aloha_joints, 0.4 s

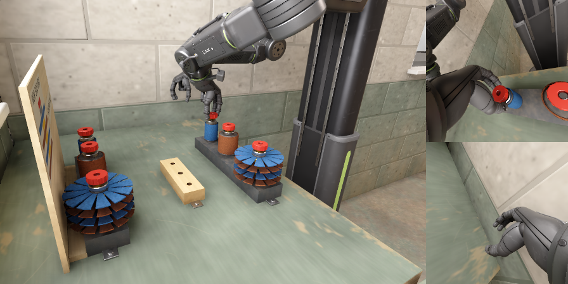R joints -33 14 3 125 -22 -75 67, 292 -345 112, 1 -2 -100, 54 -84 3, 41, tips 12 12 104, 20 66 105, 5 66 105, -8 34 56, -18 33 50. L joints 58 8 -103 85 96 -57 -75, 293 -89 122, 0 2 -100, 80 59 1, 35, tips 11 -15 104, 20 -63 105, 4 -62 106, -8 -35 47, -18 -35 43. Torso joints 932. Base. Camera 658 595 358, -44 -81 -39, -88 46 4
[1.019, 0.144, -1.798, 1.479, 1.672, -1.000, -1.300, 0.44, 0.011, -0.015, 0.104, 0.020, -0.063, 0.105, 0.004, -0.062, 0.106, -0.008, -0.035, 0.047, -0.018, -0.035, 0.043, -0.571, 0.248, 0.053, 2.175, -0.376, -1.304, 1.170, 0.51, 0.012, 0.012, 0.104, 0.020, 0.066, 0.105, 0.005, 0.066, 0.105, -0.008, 0.034, 0.056, -0.018, 0.033, 0.050, 0.932, 0.000, 0.000, 0.000]

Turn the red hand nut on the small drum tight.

[0.815, 0.369, -1.690, 1.833, 0.764, -0.771, 0.025, 0.45, 0.012, -0.015, 0.104, 0.020, -0.063, 0.105, 0.005, -0.064, 0.106, -0.008, -0.034, 0.052, -0.017, -0.033, 0.047, -0.571, 0.248, 0.053, 2.177, -0.376, -1.306, 1.169, 0.51, 0.012, 0.012, 0.104, 0.020, 0.066, 0.105, 0.005, 0.065, 0.105, -0.008, 0.034, 0.056, -0.018, 0.032, 0.050, 0.931, 0.000, 0.000, 0.000]
